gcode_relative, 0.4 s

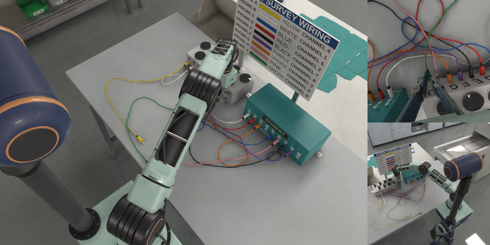R 615 305 57, 0 0 -100, 0 100 0, 10. Base. Camera -12 -254 1134, 33 43 -84, 78 -63 -2

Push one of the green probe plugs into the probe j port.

G91 G1 X1.6 Y-3.8 Z-1.1 A0.0 B0.0 C0.0 S0.0
